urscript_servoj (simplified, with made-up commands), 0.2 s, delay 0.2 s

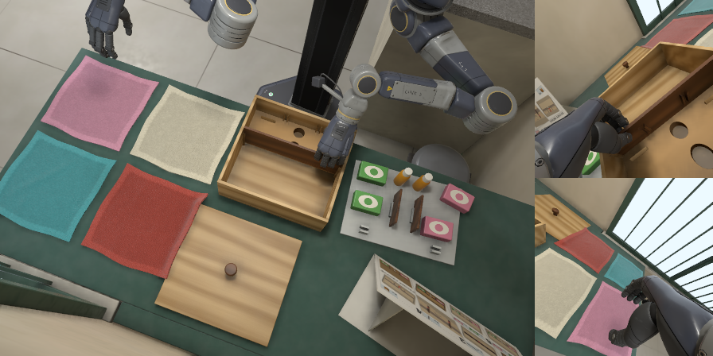R joints -7 105 75 98 -69 -102 -87, 439 -432 243, 0 0 -100, 100 0 0, 62, tips 15 8 125, 21 85 125, 4 86 125, -12 86 122, -28 89 109. L joints 51 84 -92 126 45 -80 76, 439 141 101, 5 -1 -100, -100 3 -5, 0, tips 16 -40 125, 22 -55 126, 3 -54 125, -13 -53 122, -29 -52 110. Torso joints 513. Base. Camera 949 132 1130, -35 -9 -93, -40 91 7
right: servoj([-0.1252, 1.8267, 1.3129, 1.7162, -1.2062, -1.7863, -1.5118])
right: rq_move(90)
right: set_thumb([0.015, 0.008, 0.125])
right: set_index([0.021, 0.085, 0.125])
right: set_middle([0.004, 0.086, 0.125])
right: set_ring([-0.012, 0.086, 0.122])
right: set_little([-0.028, 0.089, 0.109])
left: servoj([0.8958, 1.4600, -1.6116, 2.1957, 0.7816, -1.3978, 1.3186])
left: rq_move(255)
left: set_thumb([0.016, -0.040, 0.125])
left: set_index([0.022, -0.055, 0.126])
left: set_middle([0.003, -0.054, 0.125])
left: set_ring([-0.013, -0.053, 0.122])
left: set_little([-0.029, -0.052, 0.110])
set_torso([0.513])
set_base([0.000, 0.000, 0.0000])

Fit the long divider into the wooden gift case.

right: servoj([-0.1255, 1.8240, 1.3157, 1.7186, -1.2037, -1.7846, -1.5142])
right: rq_move(89)
right: set_index([0.021, 0.085, 0.126])
right: set_little([-0.028, 0.090, 0.109])
left: servoj([0.8984, 1.4335, -1.6565, 2.1917, 0.7299, -1.3822, 1.3345])
left: set_thumb([0.020, -0.078, 0.104])
left: set_index([0.019, -0.034, 0.115])
left: set_middle([0.004, -0.045, 0.121])
left: set_ring([-0.012, -0.047, 0.119])
left: set_little([-0.028, -0.050, 0.109])
set_torso([0.514])
